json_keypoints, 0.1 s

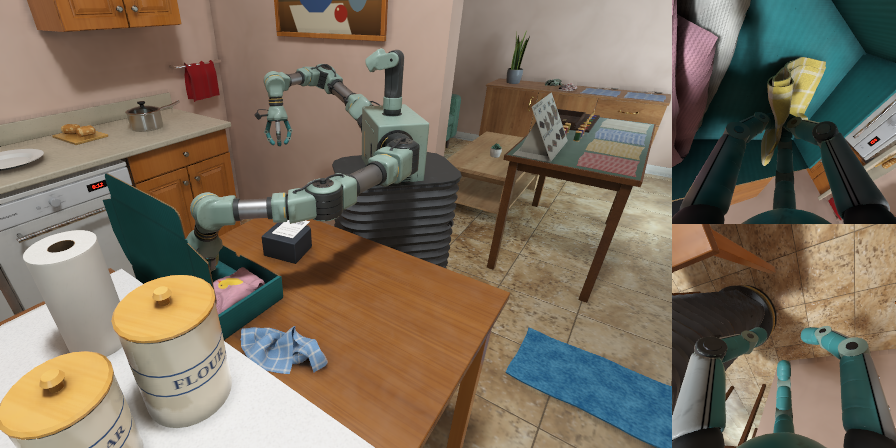R 428 -310 183, 0 18 -98, 0 -98 -18, 45, tips 0 -31 147, 26 16 147, -26 15 147. L 673 391 58, 31 -33 -89, 94 26 23, 0, tips 0 4 146, 7 -9 147, -7 -2 148. Base. Camera 407 1347 710, -11 -86 -50, -99 14 -1
{"right": {"points": [428.1, -331.1, 301.0, 428.4, -277.8, 188.7, 428.2, -341.8, 177.1], "thumb": [0.0, -30.7, 146.6], "index": [26.4, 15.5, 146.7], "middle": [-26.2, 15.1, 146.5]}, "left": {"points": [635.5, 430.6, 164.9, 682.4, 393.5, 60.4, 663.7, 388.3, 55.8], "thumb": [0.0, 4.2, 146.5], "index": [7.4, -9.3, 147.4], "middle": [-6.6, -2.2, 147.7]}, "base": [0.0, 0.0, 0.000]}

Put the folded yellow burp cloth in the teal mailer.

{"right": {"points": [428.1, -331.4, 300.9, 428.4, -277.9, 188.7, 428.2, -342.0, 177.0], "thumb": [0.0, -30.5, 146.5], "index": [27.0, 15.1, 146.8], "middle": [-26.2, 15.0, 146.6]}, "left": {"points": [638.9, 428.9, 160.7, 706.9, 396.3, 61.7, 644.6, 382.3, 45.4], "thumb": [0.0, -25.6, 123.6], "index": [-28.0, 16.0, 111.7], "middle": [30.4, 17.7, 110.8]}}
